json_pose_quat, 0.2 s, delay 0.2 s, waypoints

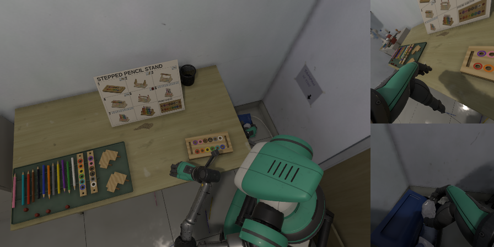R 336 -554 314, 33 -54 -77, -81 -59 6, 46, tips 15 15 124, 24 77 125, 6 76 125, -11 43 56, -22 42 51. L 534 90 848, 0 0 -100, -100 0 0, 96, tips 15 12 123, 21 -106 124, 4 -106 125, -12 -107 122, -28 -104 102. Base. Camera 419 345 1937, 19 -39 -90, -89 -45 1
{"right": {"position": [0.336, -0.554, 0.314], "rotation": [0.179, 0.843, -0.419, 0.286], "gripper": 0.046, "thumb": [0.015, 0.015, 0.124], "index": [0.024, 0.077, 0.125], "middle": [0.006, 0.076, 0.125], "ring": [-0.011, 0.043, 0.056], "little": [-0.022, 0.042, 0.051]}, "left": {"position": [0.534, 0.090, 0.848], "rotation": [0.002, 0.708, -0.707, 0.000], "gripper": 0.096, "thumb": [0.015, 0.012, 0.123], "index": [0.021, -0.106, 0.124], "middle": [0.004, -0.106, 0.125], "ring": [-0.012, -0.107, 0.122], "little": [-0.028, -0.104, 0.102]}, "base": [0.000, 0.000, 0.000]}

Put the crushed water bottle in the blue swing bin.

{"right": {"position": [0.344, -0.554, 0.279], "rotation": [0.153, 0.870, -0.419, 0.209], "gripper": 0.032, "thumb": [0.017, 0.028, 0.123], "index": [0.023, 0.071, 0.124], "middle": [0.006, 0.071, 0.124]}, "left": {"position": [0.534, 0.090, 0.847], "rotation": [0.001, 0.707, -0.707, 0.000]}, "base": [0.000, -0.001, 0.001]}
